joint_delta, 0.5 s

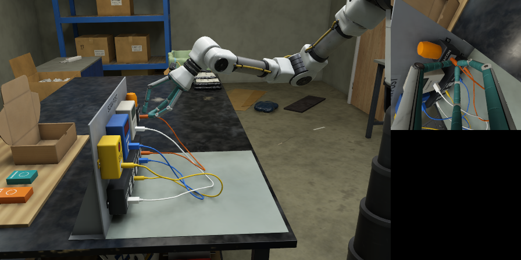R joints 26 38 -33 104 28 -64 -154, 715 -256 178, 69 14 -71, -70 -14 -70, 11, tips 0 -18 199, 12 4 200, -1 6 197. Torso joints 464. Camera 453 831 541, 9 -93 -36, -100 -9 -2

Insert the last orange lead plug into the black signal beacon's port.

R500500500499496504499513t500500500i500505499m488507501
